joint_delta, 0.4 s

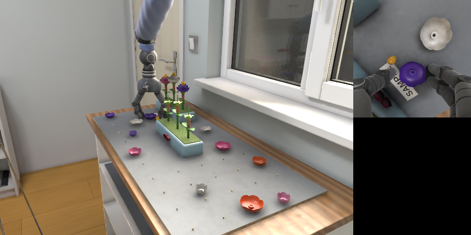R joints 92 -1 -117 83 -63 4 36, 727 187 34, 0 0 -100, -76 64 0, 67, tips 0 -46 177, 15 44 178, -15 44 178. Torso joints 795. Base. Camera 262 -943 469, 44 83 -35, 88 -47 0

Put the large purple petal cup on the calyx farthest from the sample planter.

R500500500500500500500483t500510500i500491500m500491500 B500500500
